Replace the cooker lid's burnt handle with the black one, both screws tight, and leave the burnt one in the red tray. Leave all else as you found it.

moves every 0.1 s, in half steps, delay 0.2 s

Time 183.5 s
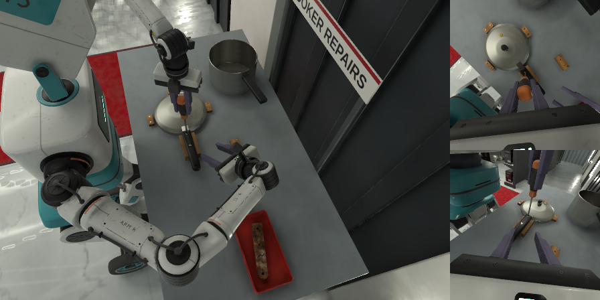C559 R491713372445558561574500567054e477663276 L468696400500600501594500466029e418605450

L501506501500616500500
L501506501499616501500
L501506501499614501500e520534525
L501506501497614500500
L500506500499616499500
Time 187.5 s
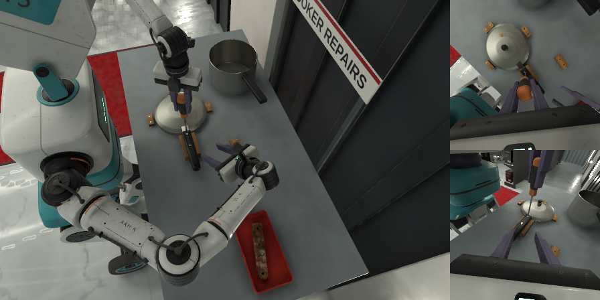C559 R491714372445557561574500568054e477663276 L468695400500600500599500487029e417604450

L500510500500460500500
L500506500500486500500
hold
hold
L500506500500550500500
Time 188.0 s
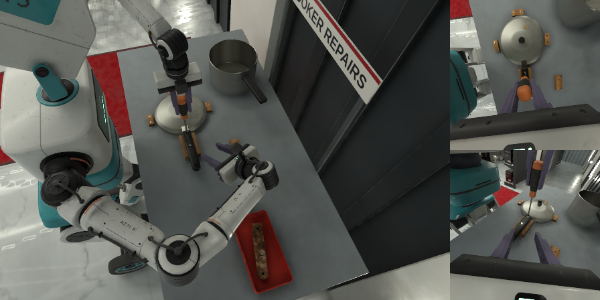C559 R491713372445558561574500568054e477663276 L468696400500600501595500532029e414600443

L500506500500598500500
L500506503499616501500
L500506503499616501500
L501506501499616501500
L501506501499616501500
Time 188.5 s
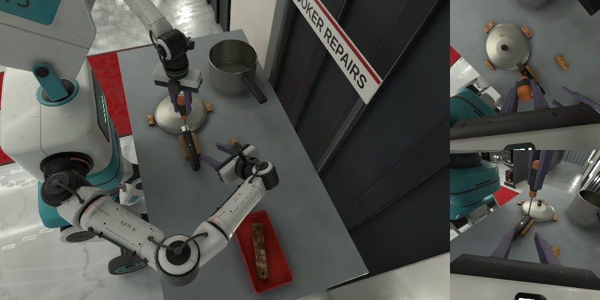C559 R491713372445558561574500567054e477663276 L468696400500600501594500466029e418604449

L501506501499616501500
L501506501500618500500e523536528
L501506501500618500500
L503506500499616501500
L503506500499616501500e520536523
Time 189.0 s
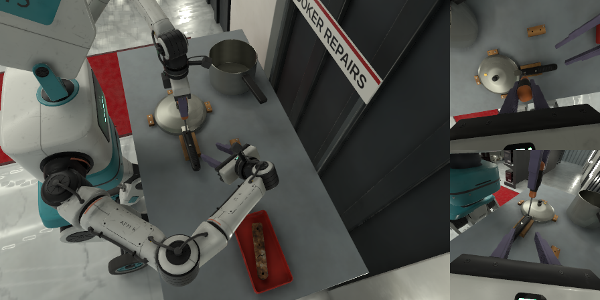C559 R491713372445558561574500567054e477663276 L468696400500600501514501401029e424614458

L501506501497616500500
L500506500497616500500
L501506499499616501500
L501506499499616501500e516534513
L503506500499616501500
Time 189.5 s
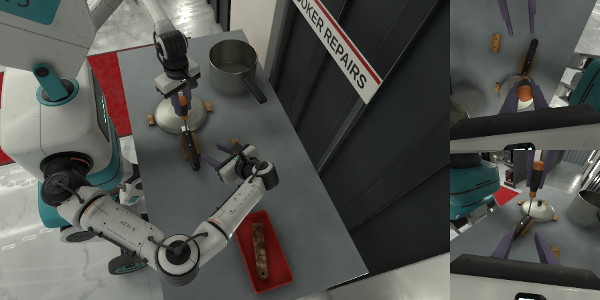C559 R491713372445558561574500567054e477663276 L468696400500600501420501440029e430623463

L501506499497618500500
L501506499496616501500e513534513
L501506499497616503500
L500506500499616501500
L500506500499616501500
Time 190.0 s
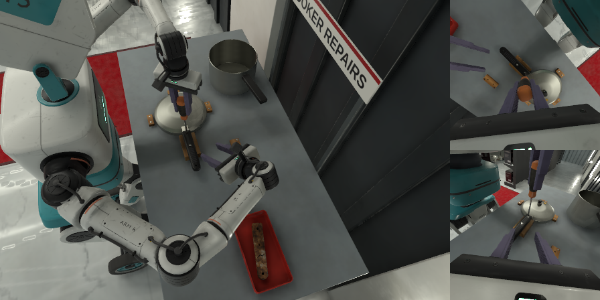C559 R491713372445558561574500567054e477663276 L468696400500600501409499542029e434631465

L500504500497608503500e508526509
L500494500497568503500
L500484500499518501500
L500484500497456500500
L501492501499406499500
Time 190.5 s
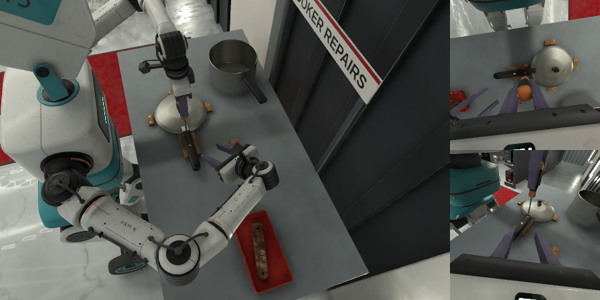C559 R491714372445557561574500567054e477663276 L468695399500600501470499595029e436637466

L501498501500386500500
L501500499500384500500e486470494
L501500499500384500500
L501498501500382500500
L501498501499382499500e483466494
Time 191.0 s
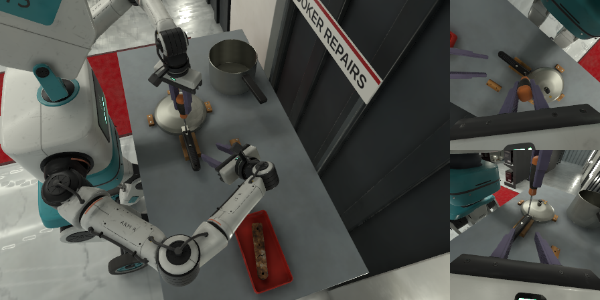C559 R491714372445557561574500567054e477663276 L468694399500600500406500535029e434631466

L500500500499382499500
L499500501500382500500
L499500501500382500500
L500498500500382500500e479462482
L500498500500382500500
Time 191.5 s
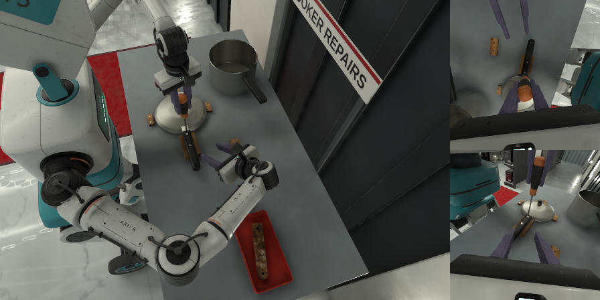C559 R491713372445557561574500567054e477663276 L468694400500600500428500431029e429623464

L500500500501382499500
L499500501501384501500
L499500501500384500500e477464472
L500500500500382500500
L499498499501382499500
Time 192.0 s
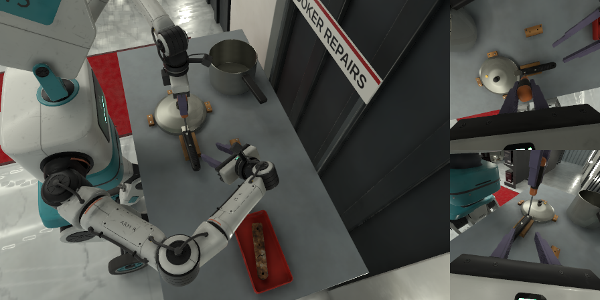C559 R491713372445557561574500568054e477663276 L468694400500600500531500405029e424613459

L500498500501382499500
L500502500500382500500e473466459
L500506500500386500500
L500504500500404500500
L499500499500426500500
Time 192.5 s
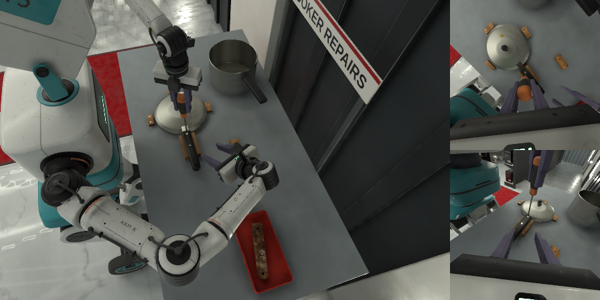C559 R491713372445557561574500568054e477663276 L468694400500600500599500487029e417604449

L499498499500458500500
L500500500
hold
hold
L500508500
